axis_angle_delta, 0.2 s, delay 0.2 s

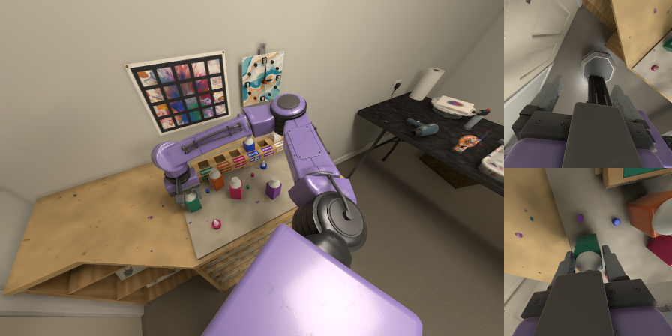R 467 -177 957, 0 0 -100, -40 -92 0, 53. L 360 201 1229, 0 0 -100, 0 -100 0, 94. Base. Head -52 48. Camera 99 -62 1479, 41 -52 -75, -79 -62 0

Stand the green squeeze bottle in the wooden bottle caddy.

right position: 0.4 -0.7 2.3; gripper: 4.0
left position: 0.0 0.0 0.0
